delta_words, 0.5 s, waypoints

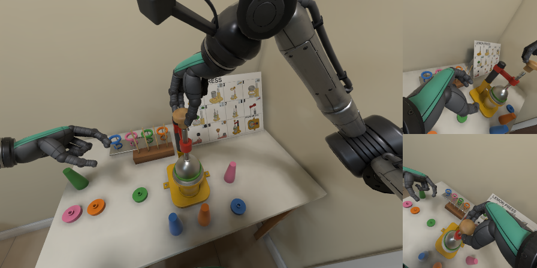R -37 182 260, -19 98 -10, -48 -1 88, 35, tips 15 21 124, 24 71 125, 6 71 125, -10 43 56, -22 42 51. L -255 285 237, 83 55 -3, -2 -2 -100, 50, tips 15 -14 124, 24 -79 125, 6 -79 125, -10 -40 66, -21 -39 59. Base. Camera 525, 1 68 73, 100 -1 0

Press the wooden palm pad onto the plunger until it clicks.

R down 18 near 1 tipaway 0 close 15t501518496i499492498m500492498r500500500l500500500 L right 0 close 1t500499500i500500500m500500500r500500499l500499500 B500500500
